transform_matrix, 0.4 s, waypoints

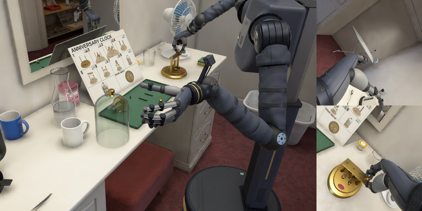R 373 -511 136, 0 0 -100, 97 -23 0, 8, tips 13 36 124, 24 58 126, 6 59 125, -9 40 58, -21 40 53. L 448 562 390, 97 20 12, 19 -98 10, 96, tips 15 12 123, 21 -106 124, 4 -106 125, -13 -107 122, -28 -104 102. Camera 373 1229 762, 5 -86 -51, -99 -9 5
right matrix: 0.234 0.972 0.001 0.373 0.972 -0.234 0.001 -0.511 0.001 0.000 -1.000 0.136; gripper: 0.008; thumb: 0.013 0.036 0.124; index: 0.024 0.058 0.126; middle: 0.006 0.059 0.125; ring: -0.009 0.040 0.058; little: -0.021 0.040 0.053
left matrix: -0.136 0.193 0.972 0.448 0.078 -0.976 0.205 0.562 0.988 0.104 0.118 0.390; gripper: 0.096; thumb: 0.015 0.012 0.123; index: 0.021 -0.106 0.124; middle: 0.004 -0.106 0.125; ring: -0.013 -0.107 0.122; little: -0.028 -0.104 0.102

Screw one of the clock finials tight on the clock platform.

right matrix: 0.809 0.587 0.003 0.374 0.587 -0.809 0.001 -0.511 0.003 0.001 -1.000 0.137; gripper: 0.000; thumb: 0.017 0.047 0.121; index: 0.022 0.049 0.123; middle: 0.006 0.053 0.123; ring: -0.010 0.041 0.057; little: -0.021 0.041 0.051
left matrix: -0.137 0.193 0.972 0.447 0.078 -0.976 0.205 0.562 0.988 0.104 0.118 0.390
